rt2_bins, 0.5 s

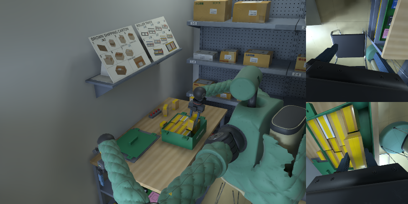R 536 -193 184, 17 4 -99, -96 -20 -17, 43. L 474 606 223, 0 0 -100, 0 -100 0, 110. Base. Camera -370 1120 1103, 64 -63 -44, -72 -69 -5

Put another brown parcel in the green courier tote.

0 131 128 67 128 128 128 183 128 128 128 128 128 128 0 128 128 128
